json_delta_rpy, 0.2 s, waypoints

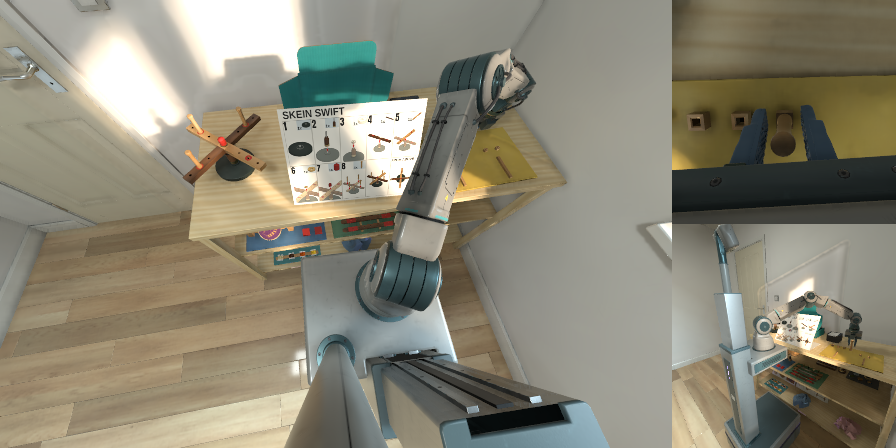R 597 -433 58, 26 3 -97, 14 -99 0, 30. Base. Head -7 65. Camera -16 142 688, 41 -5 -91, -12 -99 0

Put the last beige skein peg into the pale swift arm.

{"arm": {"grip": 0.00}, "base": {"forward": 0.0, "left": 0.1, "turn_left": 0.0}}
